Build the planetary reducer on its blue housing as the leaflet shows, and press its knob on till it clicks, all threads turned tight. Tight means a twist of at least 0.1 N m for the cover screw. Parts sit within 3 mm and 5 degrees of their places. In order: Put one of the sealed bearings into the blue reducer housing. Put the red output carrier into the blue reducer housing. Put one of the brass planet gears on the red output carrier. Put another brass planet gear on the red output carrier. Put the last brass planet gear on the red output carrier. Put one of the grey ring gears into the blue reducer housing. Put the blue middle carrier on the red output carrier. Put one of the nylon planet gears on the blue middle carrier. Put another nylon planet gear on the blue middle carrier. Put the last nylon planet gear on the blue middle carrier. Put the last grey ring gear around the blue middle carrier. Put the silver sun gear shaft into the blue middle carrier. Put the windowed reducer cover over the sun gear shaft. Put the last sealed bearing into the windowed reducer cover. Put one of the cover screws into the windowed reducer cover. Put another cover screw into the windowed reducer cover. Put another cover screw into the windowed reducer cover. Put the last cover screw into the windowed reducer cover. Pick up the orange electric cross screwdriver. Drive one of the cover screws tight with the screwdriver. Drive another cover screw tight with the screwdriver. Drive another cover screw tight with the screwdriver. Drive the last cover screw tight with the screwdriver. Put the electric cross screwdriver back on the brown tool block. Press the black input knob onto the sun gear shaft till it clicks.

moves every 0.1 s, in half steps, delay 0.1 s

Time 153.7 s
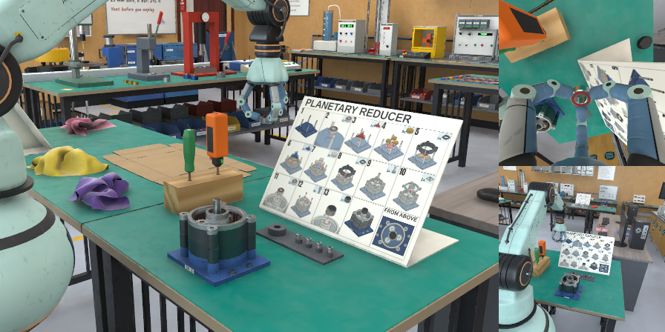C516 R512556550500600501598500479027t500478631i518510630m481511631e452463495

R462480382498498501500
R460490381499498502500
R460498381499496502500
R460508381498496501500
R459518385498496501500
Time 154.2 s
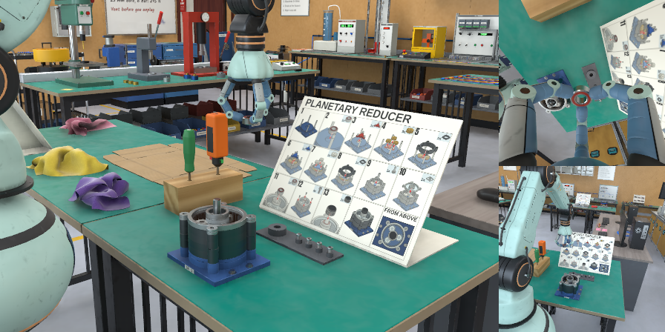C516 R501552518500600501598500482026t500478631i517510630m481511631e441443475

R460532388498496501500
R463544392498496501500
R467558402498494501500
R472568414
R479568440500496500500
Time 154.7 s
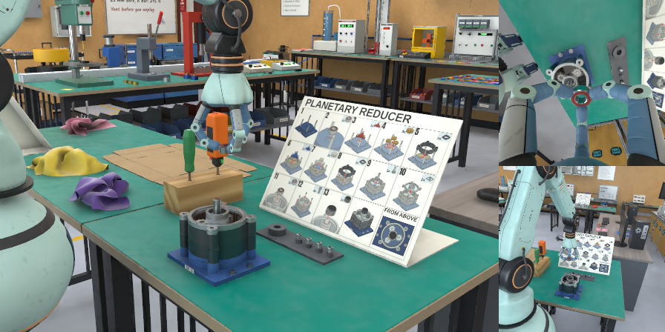C516 R491562488500600501599500486026t500478631i517510630m481511631e436437464

R487562465
R494546486
R499530496
R500514500t500505498i495497498m506495497
Rt500504498i497498498m505496497
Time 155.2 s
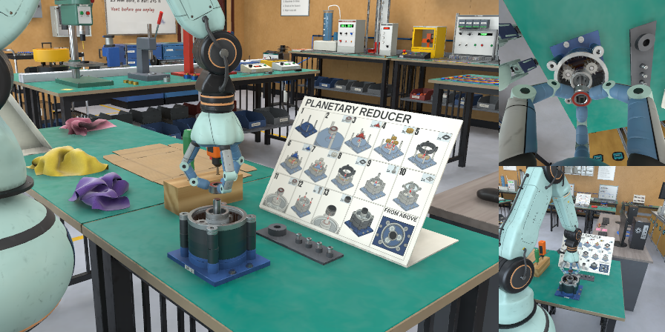C516 R488576479500600501599500488026t500478631i517510630m481511631e443441464

hold
Ri497497498
hold
hold
R500504500
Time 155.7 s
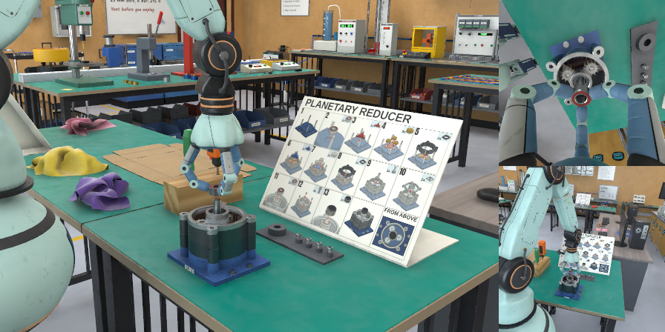C516 R487577479500600501599500488027t500478632i518510631m481511631e443441464

R500510500
R500514500
R500516500
R500514500
R500512500
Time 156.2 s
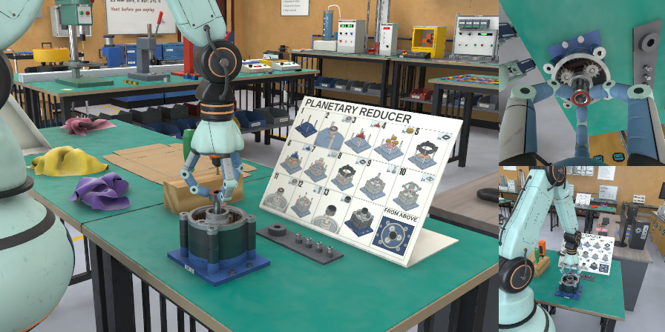C516 R487580479500600500599500488027t500478631i518510631m481511631e445442465

hold
R500502500
hold
hold
R500510500
R500520500
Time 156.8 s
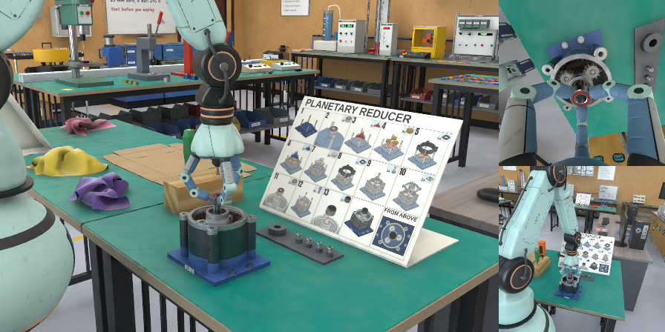C516 R487581479500600501599500488027t500478631i518510631m481511631e447443465

R500524500
R500522500
R500514500
hold
Ri495498498
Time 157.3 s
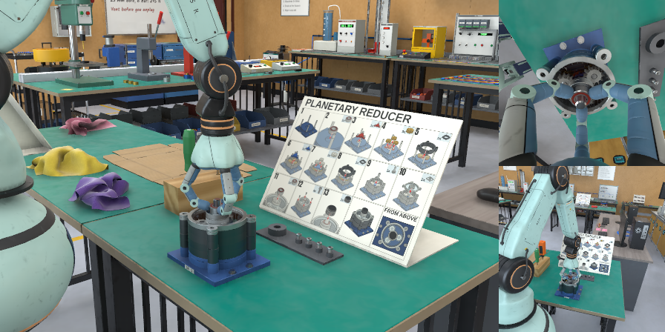C516 R487586479500600501599500488027t500478631i518510630m481511631e450446467

Rt500506498i494497498m507495496
Rt500507497i494496497m508494495
hold
Rt500505497i495497497m506496496
R500498500t500501499i498499499m502498499
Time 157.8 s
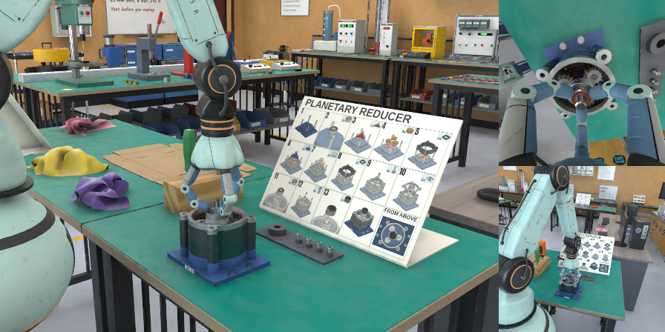C516 R487587479500600501599500488026t500478632i517510630m481511631e450446467

Rt500499500i501500500m499500500
Rt500497500i503502500m497502500
Rt500497500
hold
Rt500498500i502501501m499501501
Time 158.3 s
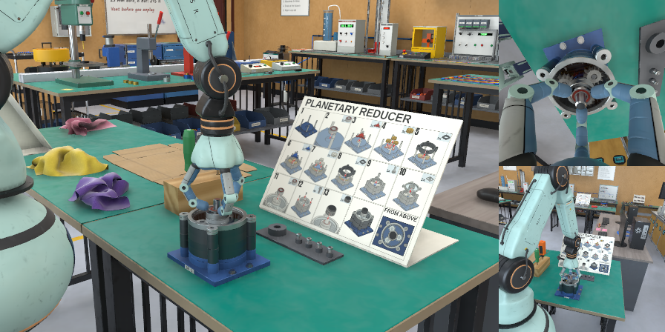C516 R487586479500600500599500488033t500474632i520512631m478512631e450446467

Ri502501502m499501501
Rt500499501i502501502m499501501
Ri502501501
hold
Rm499500500
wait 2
R500492500
R500480500
R500464500
